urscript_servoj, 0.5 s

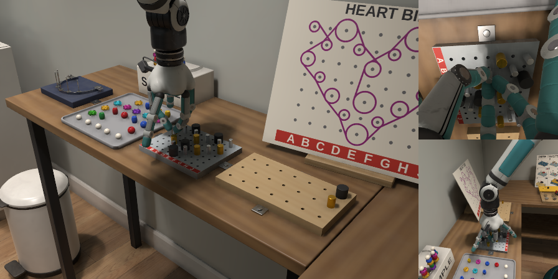R joints -12 55 87 0 38 68, 641 123 849, 0 0 -100, 55 -83 0, 6, tips 0 -10 147, 103 -33 138, 7 10 146, -6 9 147, -102 -33 138. Torso joints 756. Base. Camera 53 -538 1280, 64 60 -47, 68 -73 -1
servoj([-0.2068, 0.9542, 1.5202, 0.0034, 0.6635, 1.1917])
rq_move(246)
set_thumb([0.000, -0.010, 0.147])
set_index([0.103, -0.033, 0.138])
set_middle([0.007, 0.010, 0.146])
set_ring([-0.006, 0.009, 0.147])
set_little([-0.102, -0.033, 0.138])
set_torso([0.756])
set_base([0.000, 0.000, 0.0000])

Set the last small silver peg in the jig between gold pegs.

servoj([-0.2070, 0.9687, 1.5124, 0.0034, 0.6570, 1.1918])
rq_move(255)
set_thumb([0.000, -0.006, 0.145])
set_index([0.107, -0.034, 0.135])
set_middle([0.004, 0.008, 0.145])
set_ring([-0.003, 0.006, 0.145])
set_little([-0.101, -0.033, 0.138])
